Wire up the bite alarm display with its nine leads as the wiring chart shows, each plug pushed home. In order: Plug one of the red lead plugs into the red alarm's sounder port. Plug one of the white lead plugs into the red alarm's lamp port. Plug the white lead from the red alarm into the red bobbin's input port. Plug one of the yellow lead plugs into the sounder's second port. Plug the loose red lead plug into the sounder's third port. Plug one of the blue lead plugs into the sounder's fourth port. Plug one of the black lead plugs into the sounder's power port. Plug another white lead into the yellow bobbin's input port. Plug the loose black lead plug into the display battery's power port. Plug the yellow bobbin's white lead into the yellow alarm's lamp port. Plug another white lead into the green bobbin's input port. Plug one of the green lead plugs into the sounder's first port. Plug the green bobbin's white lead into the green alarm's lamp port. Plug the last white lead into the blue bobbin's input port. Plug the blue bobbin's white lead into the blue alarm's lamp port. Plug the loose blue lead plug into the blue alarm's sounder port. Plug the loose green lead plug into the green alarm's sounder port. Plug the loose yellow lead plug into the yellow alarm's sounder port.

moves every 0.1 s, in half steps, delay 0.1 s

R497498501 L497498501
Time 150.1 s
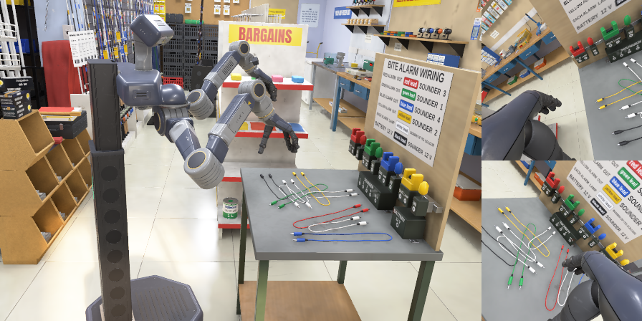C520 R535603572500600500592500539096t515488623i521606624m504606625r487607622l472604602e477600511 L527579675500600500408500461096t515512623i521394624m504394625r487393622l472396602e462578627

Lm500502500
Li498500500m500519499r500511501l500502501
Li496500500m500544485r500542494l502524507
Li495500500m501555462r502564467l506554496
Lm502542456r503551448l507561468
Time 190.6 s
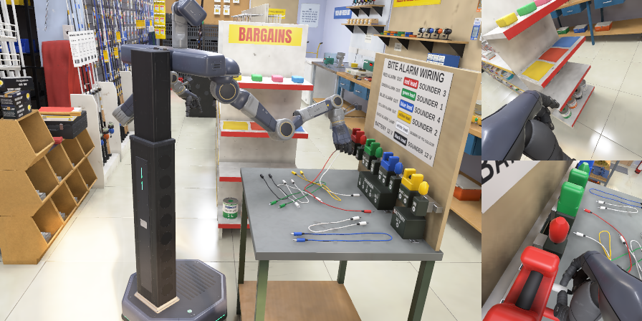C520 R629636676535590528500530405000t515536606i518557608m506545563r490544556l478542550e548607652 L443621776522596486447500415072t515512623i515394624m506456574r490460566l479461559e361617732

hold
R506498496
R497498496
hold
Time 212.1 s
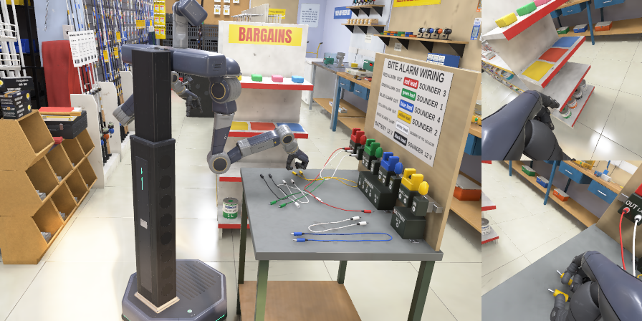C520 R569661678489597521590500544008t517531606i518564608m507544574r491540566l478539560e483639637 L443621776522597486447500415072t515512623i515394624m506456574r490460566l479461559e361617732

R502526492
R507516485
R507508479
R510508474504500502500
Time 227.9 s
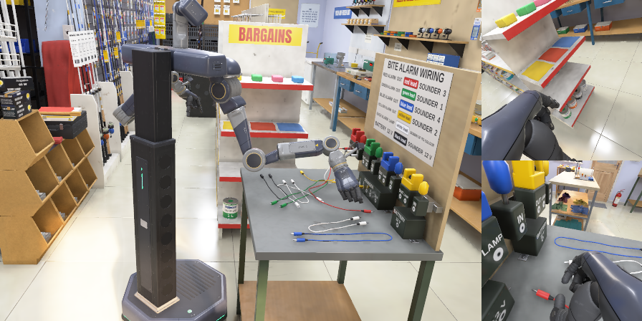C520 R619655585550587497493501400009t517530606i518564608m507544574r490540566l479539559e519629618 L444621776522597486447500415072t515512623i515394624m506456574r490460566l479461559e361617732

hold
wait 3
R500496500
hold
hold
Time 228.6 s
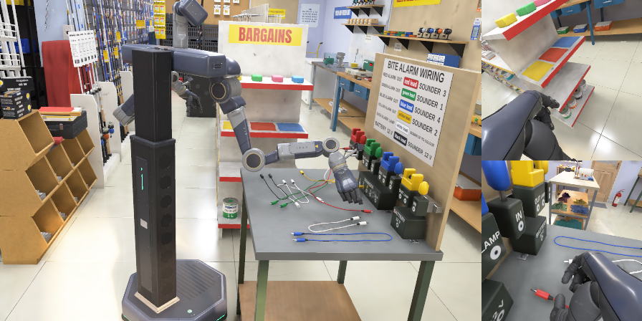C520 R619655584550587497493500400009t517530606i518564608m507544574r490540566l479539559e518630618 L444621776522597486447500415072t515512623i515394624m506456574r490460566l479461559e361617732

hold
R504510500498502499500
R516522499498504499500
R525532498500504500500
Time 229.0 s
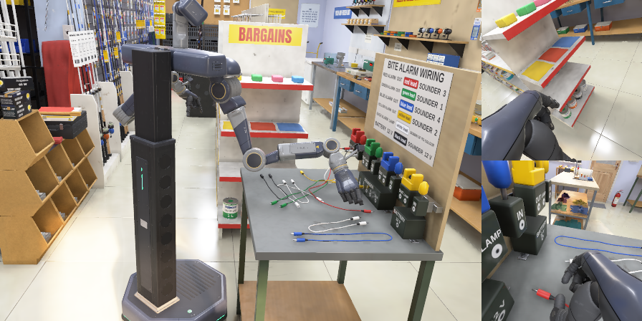C520 R620657585550587496492500400009t517530606i518564608m507544574r490540566l479539559e519629618 L443621776522597486447500415072t515512623i515394624m506456574r490460566l479461559e361617732

R528538497500504500500
R521534499500504500500
R509526500
R500518500
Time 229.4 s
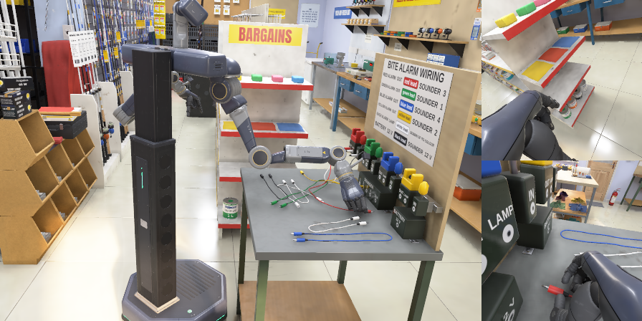C520 R625665584549587494489500401009t517530606i518564608m507544574r490540566l479539559e524627618 L444621776522597486447500415072t515512623i515394624m506456574r490460566l479461559e361617732

R496512498
hold
R498502499
Rt500504500i500496500
Rt500505500
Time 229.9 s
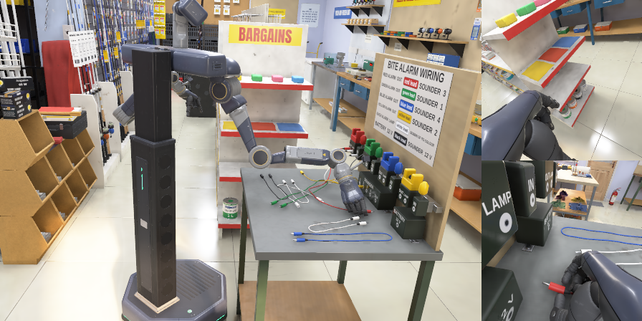C520 R625667584549587494489500401009t518530606i518564607m507544574r490540566l479539559e524627619 L443621776522597486447500415072t515512623i515394624m506456574r490460566l479461559e361617732

Ri501495500
Ri501495500
Ri501495500
Rt500497500i499500500
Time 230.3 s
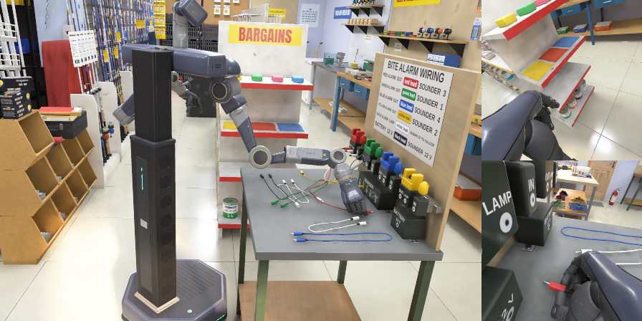C520 R625667584549587494489500401002t518535606i518559608m507544574r490540566l479539559e524627619 L444621776522597486447500415072t515512623i515394624m506456574r490460566l479461559e361617732

Rt500500499i500499499m500500499r500500499l500501499
Rt500502498i500498498m500500497r500500497l501500498
Rt500504499l501500497
Ri500497499m500500497r500500497l501500497
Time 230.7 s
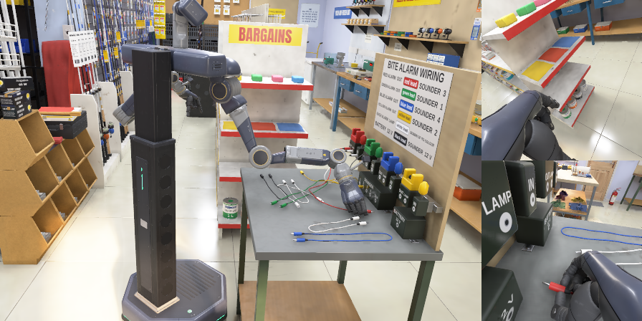C520 R625667584549587494489500401002t518534605i518558607m507544573r490540565l479539558e524627619 L444621776522597486447500415072t515512623i515394624m506456574r490460566l479461559e361617732

R498498499m500500497r500500497
R498492499t500502500i500497500m500500497r500500497l500500498
R498486499t500501500i500498500m500500497r500501498l500501498
R498478499l500501499
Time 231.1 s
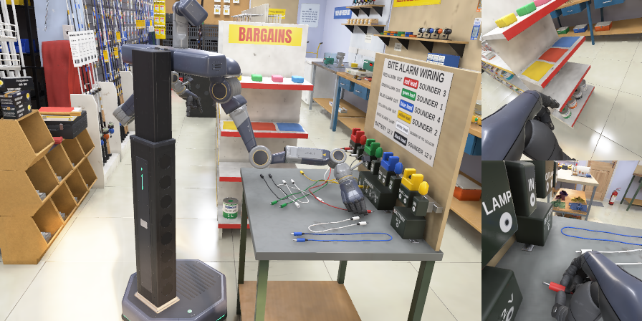C520 R625667584549587494489500401001t518535606i518557607m507544569r490540561l479539555e524627619 L444621776522597486447500415072t515512623i515394624m506456574r490460566l479461559e361617732

R498472499
R498466499t500502499i500497499
R498466499
R498480499
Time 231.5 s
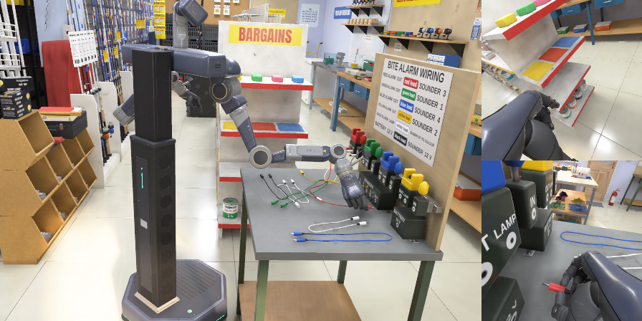C520 R625661584549587494489500401001t518534606i518557608m507544567r490541560l479540554e525626619 L444621776522597486447500415072t515512623i515394624m506456574r490460566l479461559e361617732

hold
R500498500
hold
R498498499
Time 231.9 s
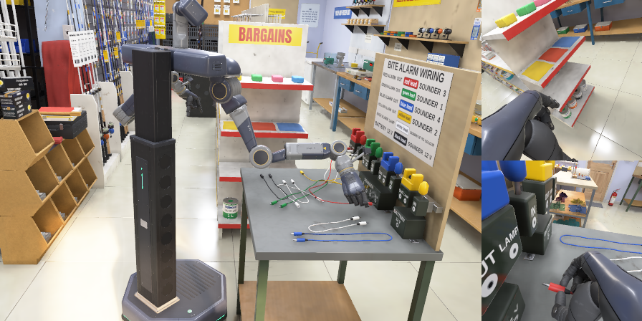C520 R625659584549587494489500401001t518534606i518557608m507544567r490541560l479540554e525626618 L444621776522597486447500415072t515512623i515394624m506456574r490460566l479461559e361617732

hold
hold
hold
hold
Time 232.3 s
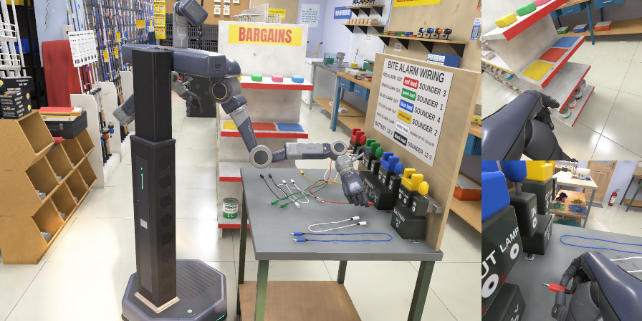C520 R625659584549587494489500401001t518534606i518557608m507544567r490541560l479540554e525626618 L444621776522597486447500415072t515512623i515394624m506456574r490460566l479461559e361617732

hold
R499488502503500499500t501503499i501497498m500500501r500500501l500500501e502496492
R499474506t501506498i501494497r500501500
R497454512504498500500t501509496i502491495m500500499r500501498l500501499
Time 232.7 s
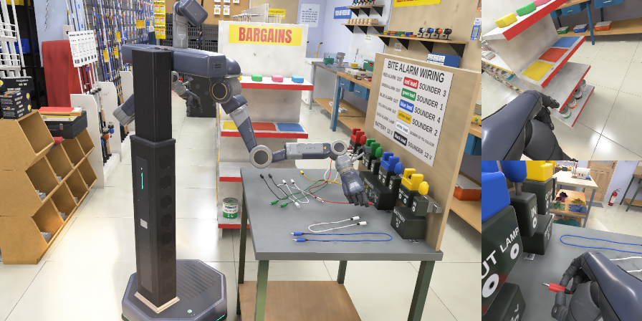C520 R625658585549587495489500401001t518534606i518557608m507544567r490541560l479540554e525626618 L444621776522597486447500415072t515512623i515394624m506456574r490460566l479461559e361617732

R498438519507496499500t501509496m500500497l500501498
R499422522507496499500t501509496r499501497
R497414525509496500500m500500497l500501498
R494420532512494499500t501510495i501491495m500501498r500501498
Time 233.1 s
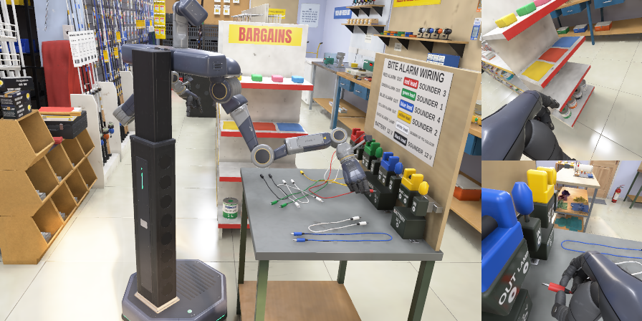C520 R625645589550587499491505401000t518535606i519556608m507544565r490542558l478541553e527624617 L444621776522597486447500415072t515512623i515394624m506456574r490460566l479461559e361617732

R489434541513494500500t501512493i502489493e517488497
R484452554515494500500t502514492i503487492r500501499e511494501
R481472564516492499500t502516491i503485491e501502512
R482502567516492499500t502517490i503484489e492512518
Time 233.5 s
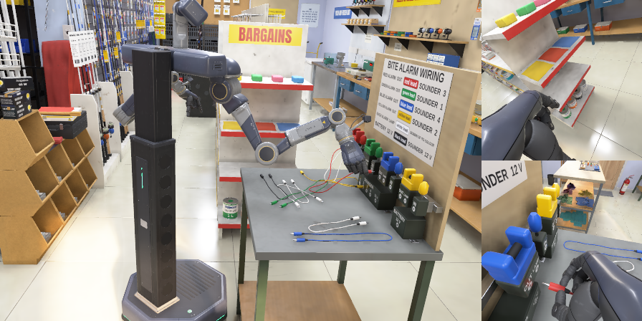C520 R623630598550586510495514401000t518536606i519556608m507545563r490543556l478542551e531622617 L444621776522597486447500415072t515512623i515394624m506456574r490460566l479461559e361617732

R485528561515494500500i504484490m500500499l500500499
R492550549515494500500t501512494i502488493r500500499
R502568538513494500500t501509496i502491495
R508580530511494501500i501491495
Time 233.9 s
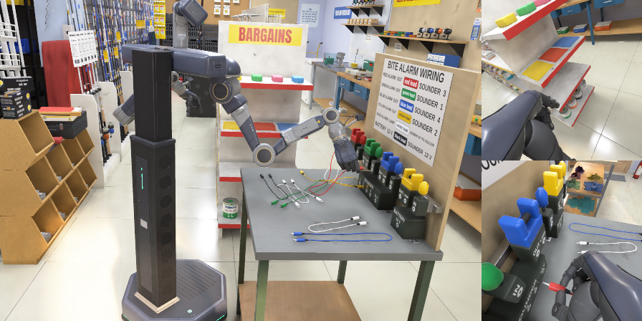C520 R621635612550584523500526403000t518536606i519556608m507545562r490543556l478542551e527626622 L444621776522597486447500415072t515512623i515394624m506456574r490460566l479461559e361617732

R511584525511496501500
R512578521509496500500t502511494i501489494
R509566518507496499500t502513493i503488493e488506503
R504546511504498500500t502515491i502486491
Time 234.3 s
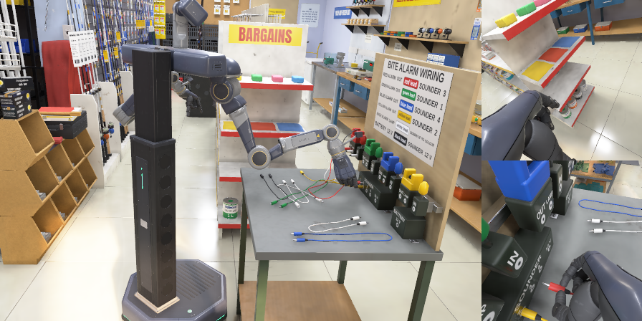C520 R623652618548582530503533406000t518535606i519556608m507545562r490543555l478542550e523629625 L444621776522597486447500415072t515512623i515394624m506456574r490460566l479461559e361617732

R501528507t503517490i501484489
R500512504503500499500t502516490i503485490
Rt502511494i502489494m500501499
R497498496500500500500t502509495i502492495m500501500
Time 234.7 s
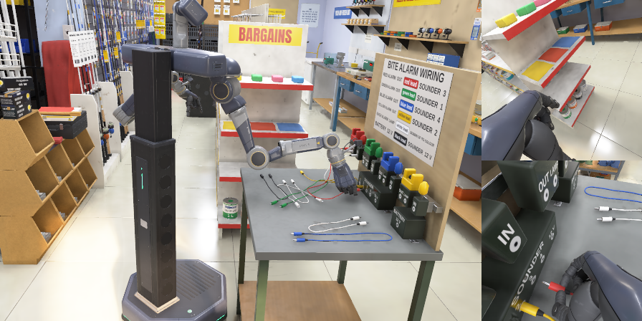C520 R624661621548581533505535407000t518536606i519556608m507545562r490543555l478542550e522630625 L444621776522597486447500415072t515512623i515394624m506456574r490460566l479461559e361617732

hold
R498498499m500500501
hold
hold
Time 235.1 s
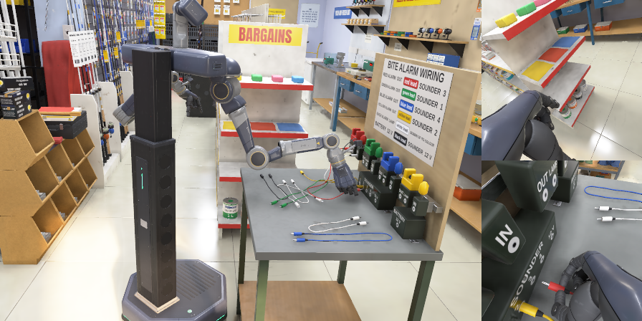C520 R624661621548581534505536407001t519535606i520556608m507546562r490543555l478542550e522630625 L444621776522597486447500415072t515512623i515394624m506456574r490460566l479461559e361617732

hold
R500498500501500503500
R504500500504500506500
R509500500505502509500
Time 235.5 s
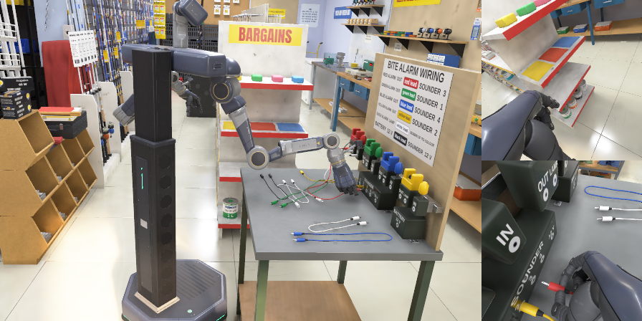C520 R624661621547581534505536407001t519535606i520556608m507546563r490543555l478542550e522629625 L444621776522597486447500415072t515512623i515394624m506456574r490460566l479461559e361617732

R508500502507502510500
R508500502506502507500
R509498500503500504500
R509498500501500503500
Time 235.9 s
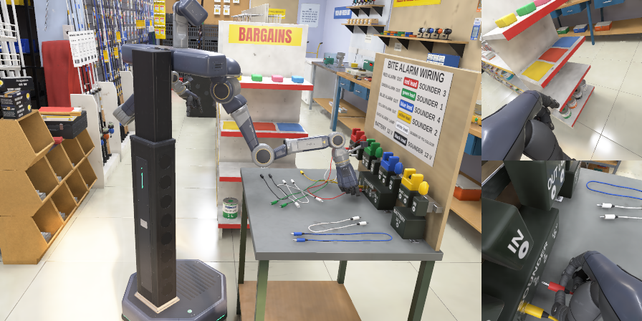C520 R627661622543583537501540408001t519535606i520556608m507546563r490543555l478542550e527626625 L444621776522597486447500415072t515512623i515394624m506456574r490460566l479461559e361617732

R509498500
R511498501
R515496500500502500500
R518494500500504500500
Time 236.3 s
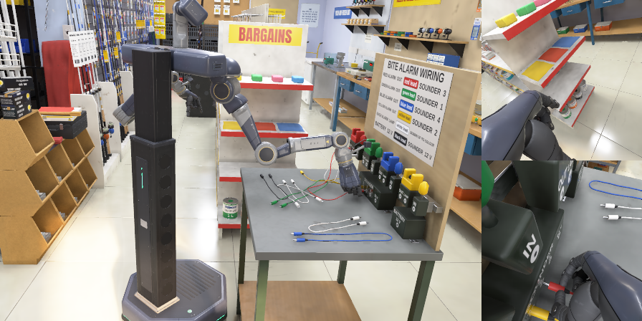C520 R629662622541583537500540409001t518535606i520556608m507546563r490543555l478542550e530624625 L444621776522597486447500415072t515512623i515394624m506456574r490460566l479461559e361617732

R520492500500504500500t502511494i501489493
R515494500t503513493i502487492
R513496500t504514492i502486491
R513498500t505516491i504484490
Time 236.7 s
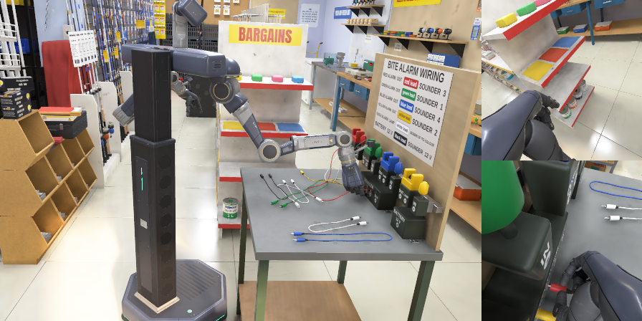C520 R631661622541584536498540409000t516536606i518557608m507546563r490543555l478542550e534622625 L443621776522597486447500415072t515512623i515394624m506456574r490460566l479461559e361617732

R513496500t505518490i504483489
R513496500t505519489i504482488
R515496500
R518496500
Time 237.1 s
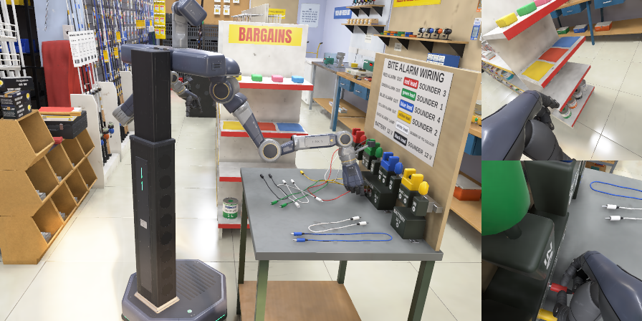C520 R632661622541584536497540409000t516536606i518557608m507546563r490543555l478542550e534621625 L443621776522597486447500415072t515512623i515394624m506456574r490460566l479461559e361617732

hold
R513496500
R515496500
hold
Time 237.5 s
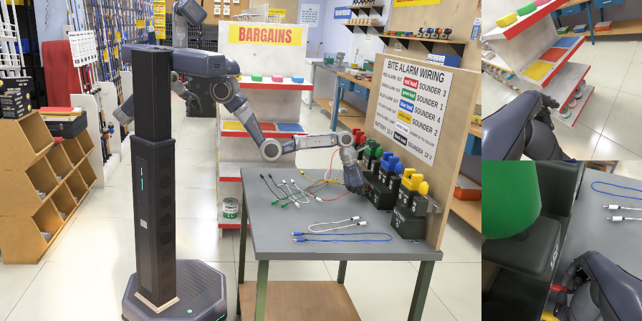C520 R633661622541584536497540409000t516536606i518557608m507546563r490543555l478542550e535621625 L443621776522597486447500415072t515512623i515394624m506456574r490460566l479461559e361617732

R515496500
hold
Rt504518489i504481487
R507496499
R499496497
R498498499
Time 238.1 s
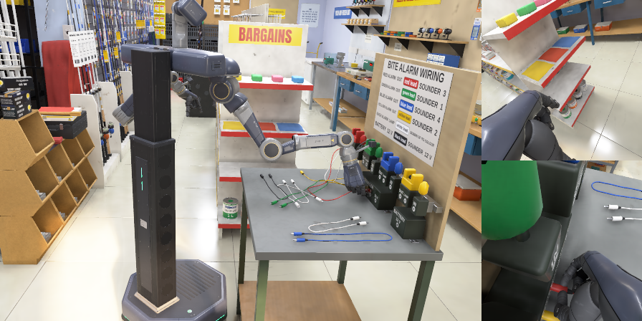C520 R633661622542584536498540409000t515536605i519557608m507546563r490543555l478542550e535621625 L443621776522597486447500415072t515512623i515394624m506456574r490460566l479461559e361617732

hold
hold
Rt503514492i503485491
Rt501505497i501495497
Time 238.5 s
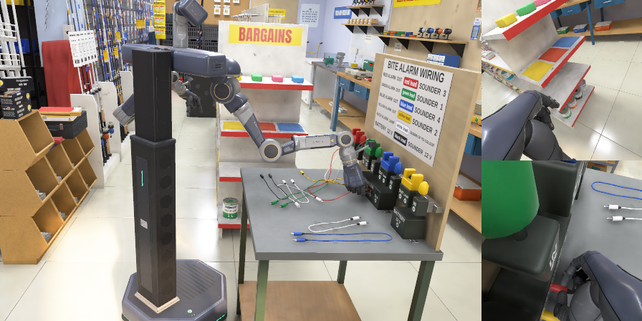C520 R633661622542583536498540409000t516536606i519557608m507546563r490543555l478542550e534621625 L444621776522597486447500415072t515512623i515394624m506456574r490460566l479461559e361617732

Rt500499500i500501500
Rt500498500i500502500
Rt500496500i500503500
R498498499t500495500i500504500
Rt501495501i499506500m500499505r500498504l501498504
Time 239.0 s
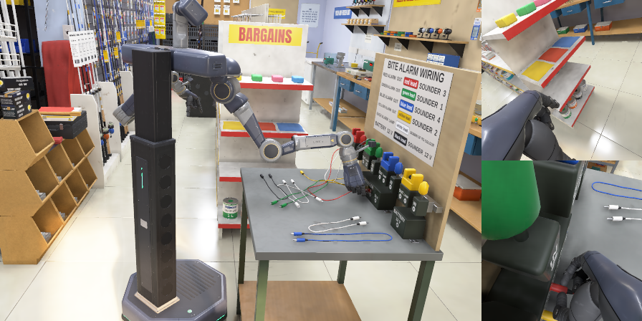C520 R633661622542583536498540409005t515533605i519560608m507546563r490543555l478542550e534621625 L444621776522597486447500415072t515512623i515394624m506456574r490460566l479461559e361617732

Rt501498501i499504500m500499506r500499503l500499503
Rt501500501m500500506r500498507l501498506
Rt501501500m499500506r500499504l500499503
Rm499499505l501498503
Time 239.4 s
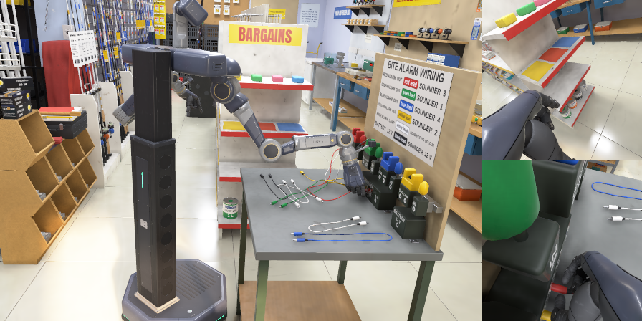C520 R633661622542583536498540409010t516530607i518564608m507545569r490541561l478540555e534621625 L444621776522597486447500415072t515512623i515394624m506456574r490460566l479461559e361617732

Rt501500500m500499504r500500502l501499503
Ri500499499r500500502l501500502
R496496498r500500502
R494490499m500500501r500500502l500500501
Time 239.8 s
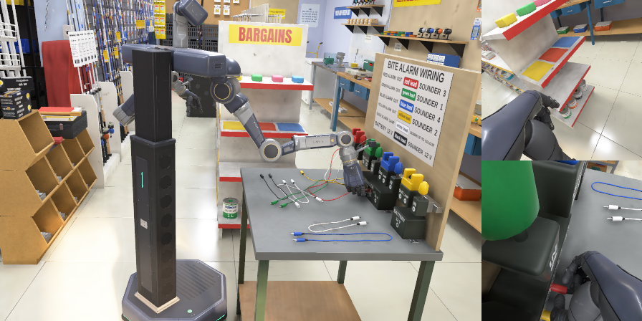C520 R633661622542583536498540409009t517530606i518564608m506544574r490541564l479539558e534621625 L444621776522597486447500415072t515512623i515394624m506456574r490460566l479461559e361617732

R486480498r500500502l500500501
R477468498
R470452497
R470436497e496500489
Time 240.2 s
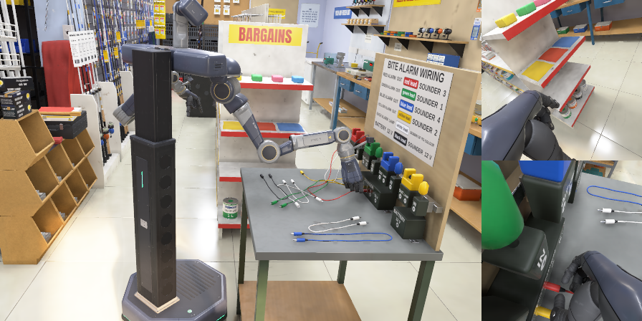C520 R629656622542583536498540409008t517530607i518564608m506543574r490541566l479539559e533623625 L444621776522597486447500415072t515512623i515394624m506456574r490460566l479461559e361617732

R477420498e509490486
R485410500
R492412498
R497424501
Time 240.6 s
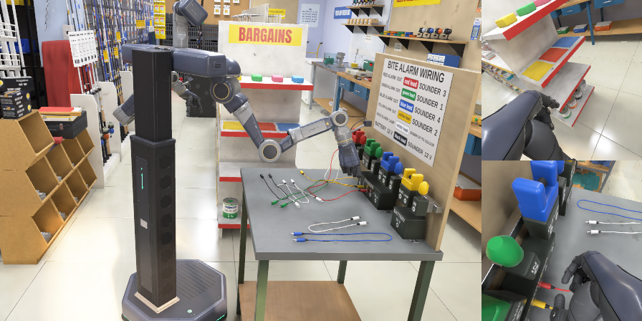C520 R625638621542583536498540408008t517530607i518564608m506543574r490541566l479539559e534621623 L444621776522597486447500415072t515512623i515394624m506456574r490460566l479461559e361617732

R500444500
R498462499
R498480499
hold
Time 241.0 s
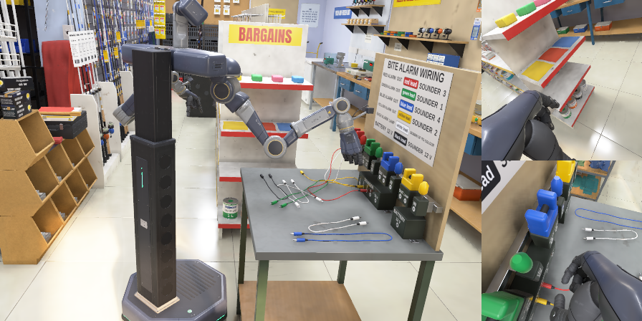C520 R625627621542583536498540409008t517530607i518564608m506543574r490541566l479539559e538617622 L444621776522597486447500415072t515512623i515394624m506456574r490460566l479461559e361617732

hold
B499499499
B495493493
B486483480
B476472467
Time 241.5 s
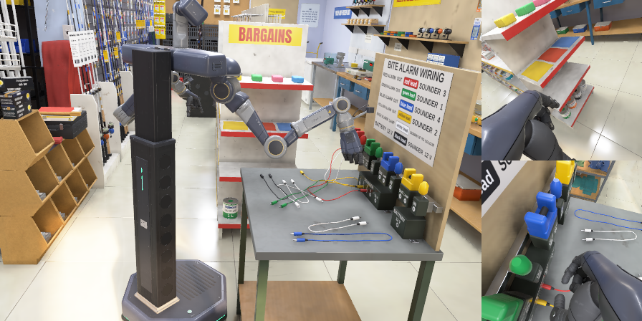C520 R625626619542584535497540408008t517530607i518564608m506543574r490541566l479539559e539616620 L445621776522596486447500415072t515512623i515394624m506456574r490460566l479461559e362617731

B468464458
B464460453
R498500495500500500500 B463460453
B467464457
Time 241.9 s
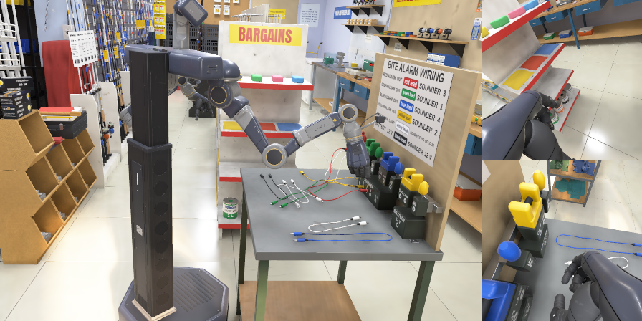C520 R620627575546583530486540410008t517530607i518564608m506543574r490541566l479539559e535617588 L461621752520597484437500423072t515512623i515394624m506456574r490460566l479461559e373617720

B475472466
B485482478
hold
hold
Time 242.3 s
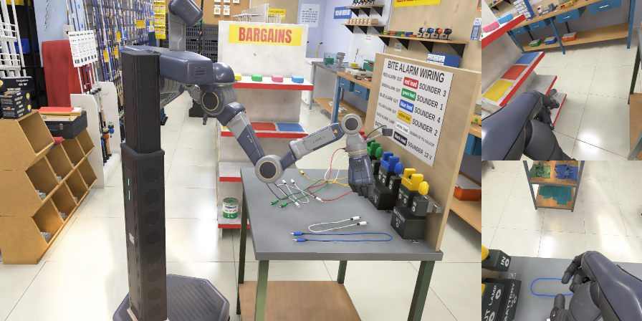C520 R612627539549583525476541412008t517530607i518564608m506543574r490541566l479539559e529617561 L472620731518597482429500430072t515512623i515394624m506456574r490460566l479461559e382617709

hold
R500500500
hold
hold
